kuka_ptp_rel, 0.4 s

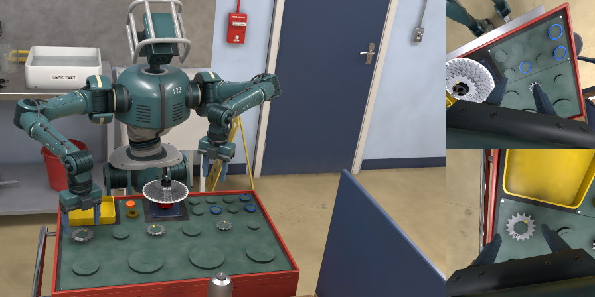R joints 103 51 -110 79 100 -82 9, 533 -345 1009, 0 0 -100, -29 96 0, 82. L joints 115 22 -108 85 114 -84 14, 493 81 1103, 0 0 -100, 70 71 0, 53. Torso joints 438. Base. Camera 1816 -495 1898, -82 37 -43, 37 92 9

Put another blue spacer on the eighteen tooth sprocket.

R: PTP_REL {A1 0.01, A2 -0.03, A3 -0.01, A4 0.05, A5 -0.02, A6 0.00, A7 0.08}
L: PTP_REL {A1 -6.37, A2 1.92, A3 -2.66, A4 2.43, A5 -6.03, A6 6.18, A7 1.17}
